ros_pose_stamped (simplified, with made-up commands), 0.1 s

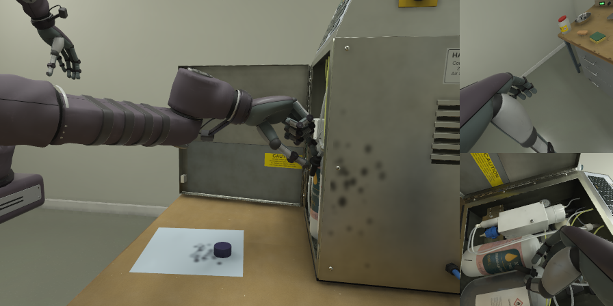R 129 -832 197, -13 -72 -69, 75 -52 40, 11, tips 15 23 140, 15 62 141, 7 35 79, -9 32 70, -23 32 62. L 482 -80 369, 0 0 -100, -100 0 0, 114, tips 15 24 137, 21 -109 141, 4 -109 141, -13 -110 136, -28 -111 118. Camera -512 -779 309, 97 15 -17, 16 -99 2
right_pose: {position: {x: 0.1295, y: -0.8323, z: 0.1968}, orientation: {x: 0.844, y: 0.362, z: -0.217, w: 0.331}}
right_gripper: {position: 0.0108}
right_thumb: {thumb_x: 0.0149, thumb_y: 0.0225, thumb_z: 0.1396}
right_index: {index_x: 0.0153, index_y: 0.0618, index_z: 0.1405}
right_middle: {middle_x: 0.0068, middle_y: 0.0348, middle_z: 0.0794}
right_ring: {ring_x: -0.0090, ring_y: 0.0322, ring_z: 0.0699}
right_little: {little_x: -0.0225, little_y: 0.0316, little_z: 0.0623}
left_pose: {position: {x: 0.4823, y: -0.0796, z: 0.3695}, orientation: {x: -0.707, y: 0.707, z: 0.001, w: 0.001}}
left_gripper: {position: 0.1142}
left_thumb: {thumb_x: 0.0150, thumb_y: 0.0244, thumb_z: 0.1374}
left_index: {index_x: 0.0211, index_y: -0.1092, index_z: 0.1406}
left_middle: {middle_x: 0.0040, middle_y: -0.1093, middle_z: 0.1405}
left_ring: {ring_x: -0.0126, ring_y: -0.1100, ring_z: 0.1359}
left_little: {little_x: -0.0281, little_y: -0.1111, little_z: 0.1181}

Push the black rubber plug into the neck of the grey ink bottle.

right_pose: {position: {x: 0.1273, y: -0.8441, z: 0.1857}, orientation: {x: 0.843, y: 0.360, z: -0.221, w: 0.332}}
right_gripper: {position: 0.0105}
right_thumb: {thumb_x: 0.0150, thumb_y: 0.0223, thumb_z: 0.1396}
right_middle: {middle_x: 0.0068, middle_y: 0.0348, middle_z: 0.0795}
right_ring: {ring_x: -0.0090, ring_y: 0.0316, ring_z: 0.0692}
right_little: {little_x: -0.0225, little_y: 0.0316, little_z: 0.0624}
left_pose: {position: {x: 0.4821, y: -0.0794, z: 0.3695}, orientation: {x: -0.707, y: 0.707, z: 0.000, w: 0.001}}
